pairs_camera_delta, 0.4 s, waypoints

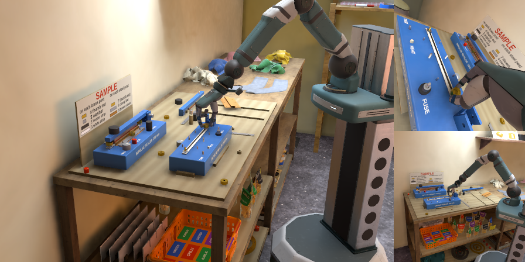R 36 -28 1702, -1 93 37, -96 9 -26, 10, tips 16 29 124, 15 64 125, 7 44 67. Base. Camera 701, 1 -93 -37

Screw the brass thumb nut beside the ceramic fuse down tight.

position x=+0 y=+0 z=+0 grip=+5 thumb thumb_x=-1 thumb_y=-5 thumb_z=+0 index index_x=+1 index_y=+5 index_z=+0 middle middle_x=+0 middle_y=+0 middle_z=+0 | base forward=+0 left=+0 turn_left=+0.0
